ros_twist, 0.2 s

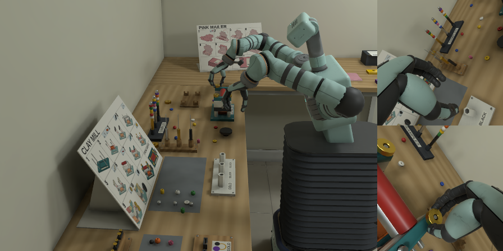R 536 -173 122, 0 0 -100, 97 24 0, 18, tips 9 24 104, 20 55 105, 6 55 104. L 452 360 228, 0 0 -100, -91 43 0, 40, tips 12 -13 104, 20 -66 105, 5 -66 105. Base. Camera 468 1680 783, 10 -90 -43, -99 -10 -2

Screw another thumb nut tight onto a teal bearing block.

right_twist: {linear: {x: -0.003, y: -0.005, z: -0.001}, angular: {x: 0.00, y: 0.00, z: -0.53}}
right_gripper: {position: 0.003}
right_thumb: {thumb_x: 0.010, thumb_y: 0.002, thumb_z: 0.000}
right_index: {index_x: -0.002, index_y: -0.005, index_z: -0.003}
right_middle: {middle_x: 0.000, middle_y: 0.000, middle_z: 0.000}
left_twist: {linear: {x: 0.001, y: -0.003, z: 0.001}, angular: {x: 0.00, y: 0.00, z: 0.00}}
left_gripper: {position: 0.040}
left_thumb: {thumb_x: 0.000, thumb_y: 0.000, thumb_z: 0.000}
left_index: {index_x: 0.000, index_y: 0.000, index_z: 0.000}
left_middle: {middle_x: 0.000, middle_y: 0.000, middle_z: 0.000}
cmd_vel: {linear: {x: 0.000, y: 0.000}, angular: {z: 0.00}}
